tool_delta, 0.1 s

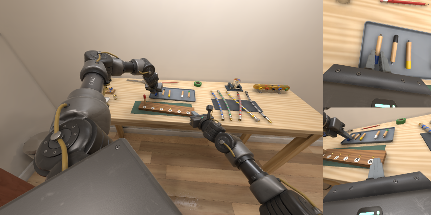R 187 501 537, -20 33 92, 98 0 21, 0. L -39 514 773, 12 84 53, 98 0 -22, 13. Camera 535, 0 65 76, 100 0 0

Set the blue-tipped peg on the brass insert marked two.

R493501502500498500500 L508500489500500500496
